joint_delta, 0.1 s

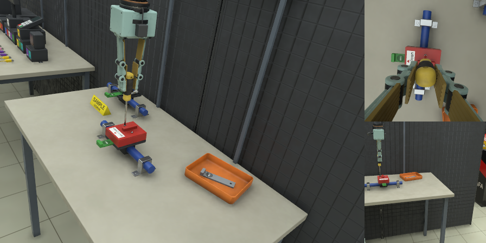R joints 10 43 75 0 62 -106, 928 -167 270, 0 0 -100, 100 10 0, 32. Torso joints 157. Base. Camera 526 -1027 651, 54 70 -47, 83 -53 16

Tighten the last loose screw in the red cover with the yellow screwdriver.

R501500502500498649491 B500500500
